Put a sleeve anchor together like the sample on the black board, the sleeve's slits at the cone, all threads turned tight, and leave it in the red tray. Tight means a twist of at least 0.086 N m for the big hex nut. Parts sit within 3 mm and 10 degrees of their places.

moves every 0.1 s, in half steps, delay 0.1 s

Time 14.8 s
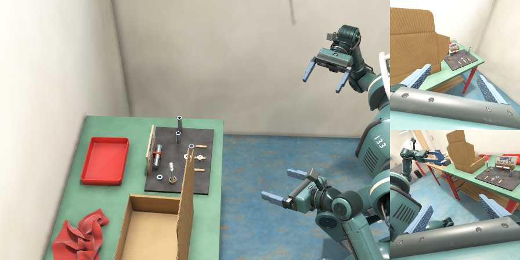C547 R602791572448538423420509559110e660838631 L554788467429537560568511573110e624811381

hold
R500496500 L500496500
R500488500e500488500 L500488500e500488500
R500476500e501476497 L500474500e500476500
R500464500e501464497 L500464500e500464500
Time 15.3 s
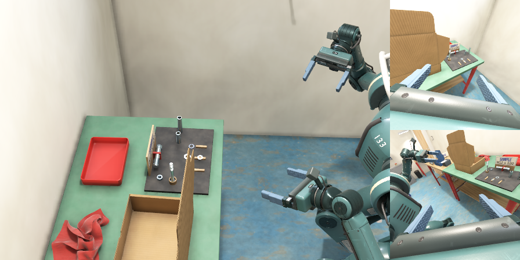C547 R602789572448538423420509559110e660837631 L554786467429537560568511573110e624810381

R500454500e499454503 L500454500e500454500
R500446500e496444508 L500446500e497446499
R500450500e498450505 L500450500e497450499
R500458500e500458500 L500458500e500458500
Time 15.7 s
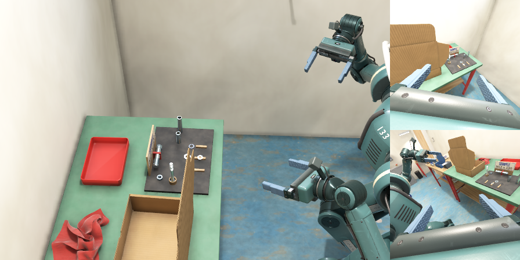C547 R602779572448538423420509559110e660827632 L554776467429537560568511573110e623800380

R500460500e501460497 L500460500e500460500
R500456500e500456500 L500456500e500456500
R500456500e498456501 L500456500e500456500
R500460500e500460500 L500460500e500460500
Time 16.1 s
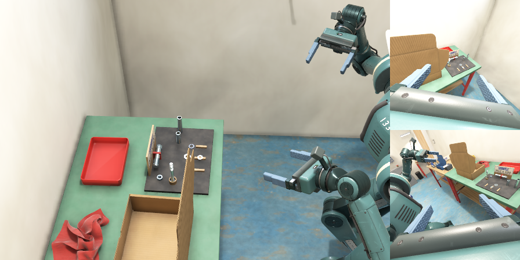C547 R602769572448538423420509559110e660817632 L554766467429537560568511573110e623790380

R500462500e500462500 L500462500e500462500
R500462500e500462500 L500462500e500462500
R500462500e500462500 L500462500e500462500
R500464500e501464497 L500464500e500464500
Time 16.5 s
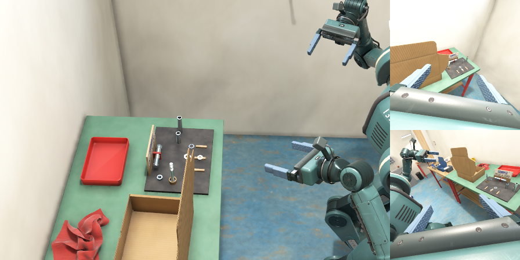C547 R602761572448538423420509559110e660809632 L554758467429537560568511573110e623782380

R500462500e501464497 L500462500e500464500
R500460500e499460498 L500460500e500460500
R500464500e501464497 L500464500e503464501
R500474500e504474492 L500474500e504474501
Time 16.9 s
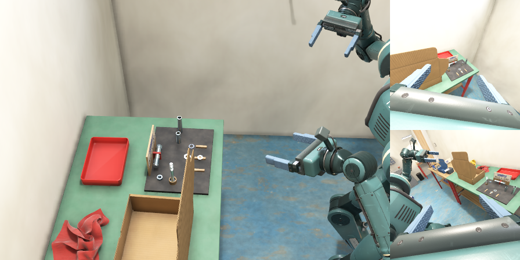C547 R602753572448538423420509559110e660800632 L554750467429537560568511573110e623773380

R500486500e502486493 L500486500
hold
hold
hold
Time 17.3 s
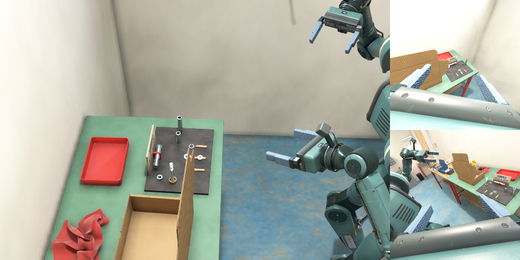C547 R602750572448538423420509559110e660797630 L554747467429537560568511573110e624770381

hold
hold
B502498503
B505494507
B508490513
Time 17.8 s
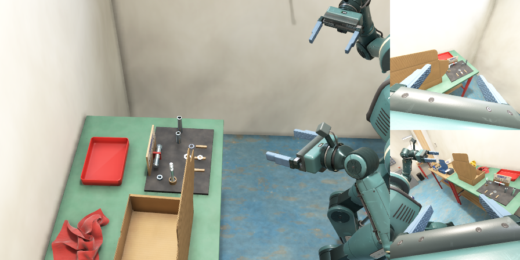C547 R602750572448538423420509559110e660797631 L554747466429536560567511573110e624770381

B511486518
B514482522
B517478526
B520475530
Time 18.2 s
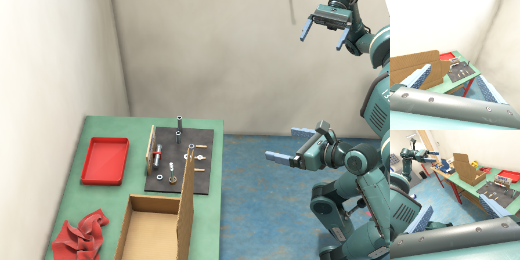C547 R594750575453538420416509554110e650797637 L552747468426536556563511577110e627770385

B523473534
B525471538
B527468541
B528466543
